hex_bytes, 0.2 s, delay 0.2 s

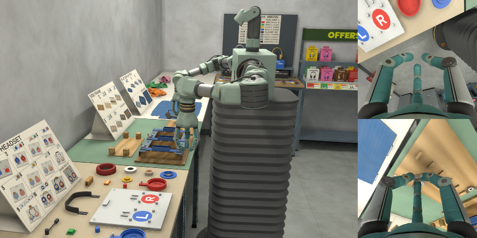R 7 644 2257, 0 100 0, 1 0 -100, 13, tips 0 -16 146, 13 7 147, -11 6 146. L 37 514 1319, 0 100 0, 6 0 100, 21, tips 0 19 146, 16 -9 147, -16 -9 147. Base. Camera 702, 0 29 96, 100 -1 0

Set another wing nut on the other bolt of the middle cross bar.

6F698D7B08048022D4FFF8008008008008008008008008008047FF802800800800D9D800800800800800800800800800800800800
